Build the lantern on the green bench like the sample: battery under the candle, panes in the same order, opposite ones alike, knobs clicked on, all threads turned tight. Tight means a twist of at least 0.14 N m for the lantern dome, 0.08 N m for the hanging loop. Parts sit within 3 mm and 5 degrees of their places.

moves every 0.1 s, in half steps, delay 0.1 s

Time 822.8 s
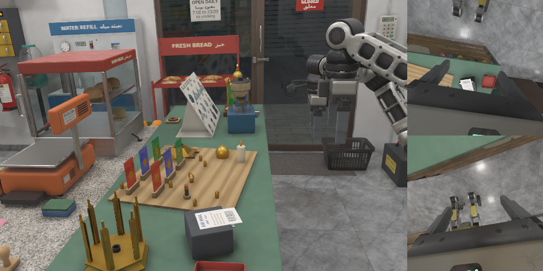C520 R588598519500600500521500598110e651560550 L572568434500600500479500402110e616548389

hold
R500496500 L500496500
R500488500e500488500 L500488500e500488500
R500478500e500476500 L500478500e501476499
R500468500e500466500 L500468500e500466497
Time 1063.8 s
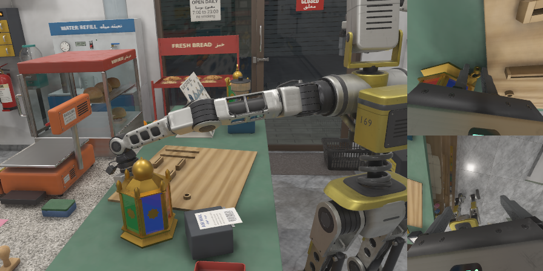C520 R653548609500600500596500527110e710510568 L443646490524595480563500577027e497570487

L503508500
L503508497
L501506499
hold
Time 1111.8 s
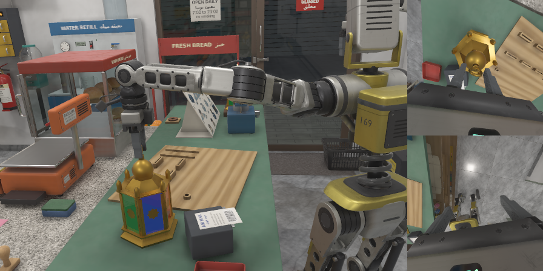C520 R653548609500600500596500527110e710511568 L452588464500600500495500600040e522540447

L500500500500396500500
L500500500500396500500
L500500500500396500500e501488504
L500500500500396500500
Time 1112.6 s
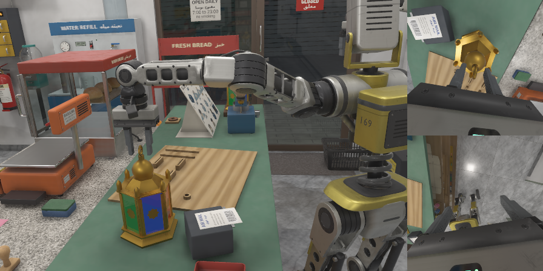C520 R653548609500600500596500527110e710511568 L452588464500600500400500510040e523534449

L500500500500500500460
hold
hold
hold
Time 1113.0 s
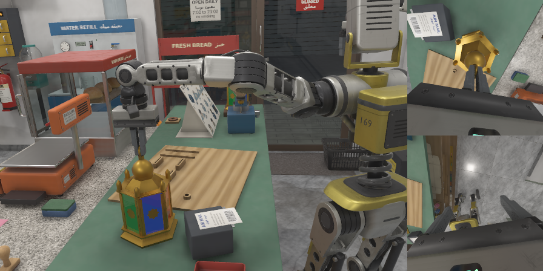C520 R653548609500600500596500527110e710511568 L452588464500600500400500508005e523534450

hold
L500500500500528500500
L500500500500570500500
L500500500500596500500e495522491
L500500500500604500500
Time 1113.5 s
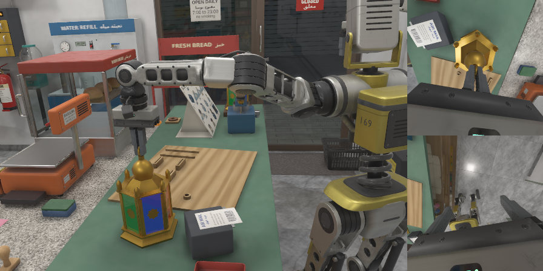C520 R653548609500600500596500527110e710511568 L452588464500600500405500533005e523535449

L500500500500604500500
L501500499500604500500
L501500499500604500500
L501500499500604500500
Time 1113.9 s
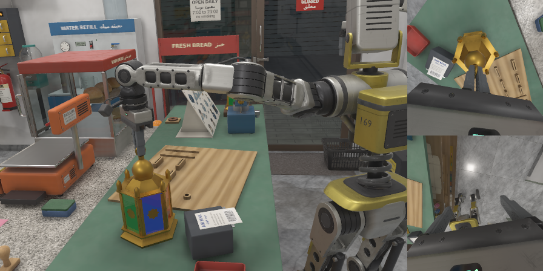C520 R653548609500600500596500527110e710511568 L452588465500600500447500585005e522539448

L501500499500604500500e497518494
L501500499500604500500
L501500499500604500500
L501500499500604500500
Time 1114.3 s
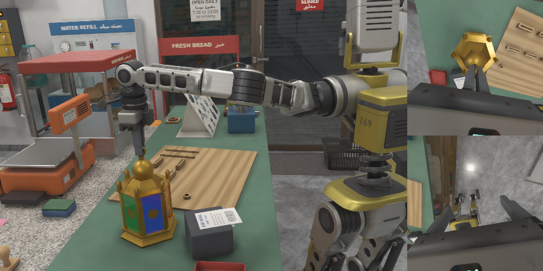C520 R653548609500600500596500527110e710511568 L452588465500600501523499597005e521542447

L501502499500604500500
L500502497499604501500e496516496
L500502497497606500500
L500502497499604499535
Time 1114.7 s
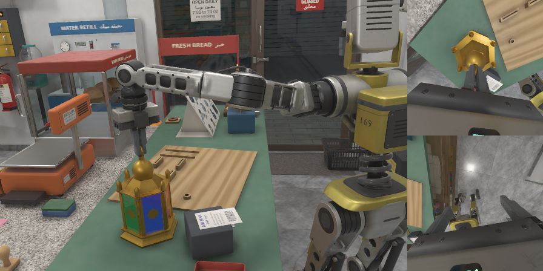C520 R653548609500600500596500527110e710511568 L452588465499600501590500544005e521544446

L500502497500576500500
L500500500500536500500
hold
hold
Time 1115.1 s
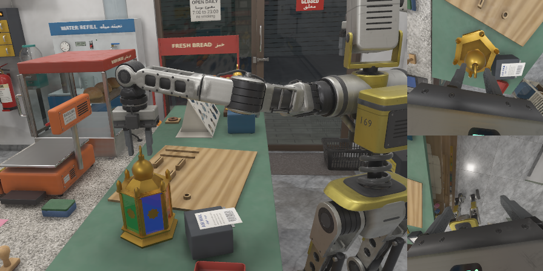C520 R653548609500600500596500527110e710511568 L452588464500600500600500491040e521546446

L500500500500472500500
L499500499500430500500
L500500500500404500500e503496500
L500500500500396500500
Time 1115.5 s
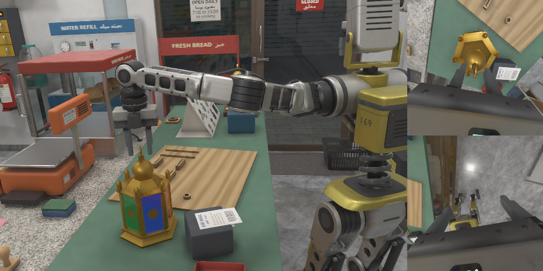C520 R653548609500600500596500527110e710511568 L452588464500600500599500515040e521545446

L500500500500394500500
L500500500500396500500
L500500500500396500500
L500500500500396500500e501492501
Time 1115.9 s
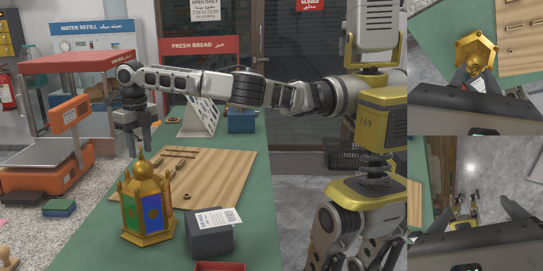C520 R653548609500600500596500527110e710511568 L452588464500600500560500580040e521543446

L500500500500396500500
L500500500500396500500
L500500500500396500500
L500500500500396500500e501490504
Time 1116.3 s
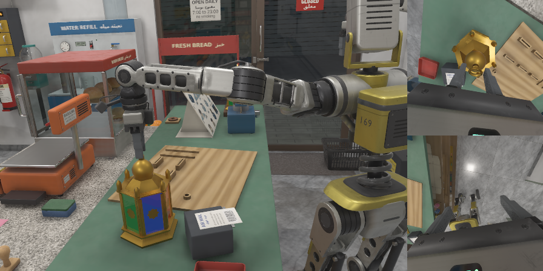C520 R653548609500600500596500527110e710511568 L452588464500600500485500599040e522540447

L500500500500396500500
L500500500500396500500
L500500500500396500500
L500500500500396500500e501484507
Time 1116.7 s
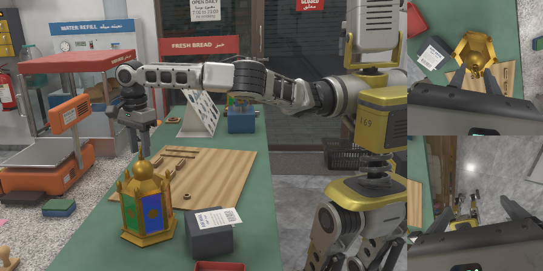C520 R653548609500600500596500527110e710511568 L452588464500600500420500560040e522537448

L500500500500422500500
L500500500500464500500
hold
L500500500500500500460
